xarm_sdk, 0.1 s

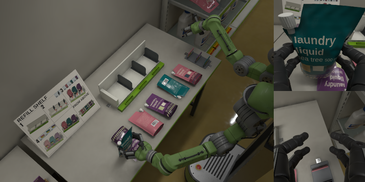R 659 -353 999, 68 -19 -71, -26 -97 0, 46, tips 19 -30 147, 18 31 147, -18 31 147, -18 -30 147. L 503 516 966, 95 0 -31, 0 -100 0, 78, tips 18 47 147, 18 -46 147, -18 -47 147, -18 46 147. Base. Camera 147 899 2195, 34 -45 -83, -80 -60 0
right.set_servo_cartesian([658.7, -353.3, 998.8, 179.7, -44.7, -14.9])
right.set_gripper_position(308)
right.move_thumb(18.6, -30.4, 146.9)
right.move_index(18.4, 31.3, 146.7)
right.move_middle(-18.4, 31.0, 146.7)
right.move_ring(-18.4, -30.5, 146.6)
left.set_servo_cartesian([503.2, 515.8, 966.0, -179.4, -72.0, -0.8])
left.set_gripper_position(523)
left.move_thumb(17.9, 47.3, 146.7)
left.move_index(18.4, -46.2, 146.5)
left.move_middle(-18.4, -46.7, 146.7)
left.move_ring(-18.4, 45.7, 146.7)
base.move(0.0, 0.0, 0.0)

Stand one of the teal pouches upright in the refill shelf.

right.set_servo_cartesian([658.9, -353.2, 998.7, 179.7, -44.7, -14.9])
right.set_gripper_position(311)
right.move_thumb(18.6, -30.6, 147.0)
right.move_index(18.4, 31.6, 146.9)
right.move_middle(-18.4, 30.8, 146.4)
right.move_ring(-18.4, -30.9, 147.2)
left.set_servo_cartesian([513.4, 505.9, 971.0, -179.5, -72.0, -0.8])
left.set_gripper_position(420)
left.move_thumb(18.0, 44.0, 146.7)
left.move_index(18.4, -41.6, 146.5)
left.move_middle(-18.4, -42.6, 146.7)
left.move_ring(-18.4, 41.7, 146.7)
base.move(-0.1, -0.1, 0.0)
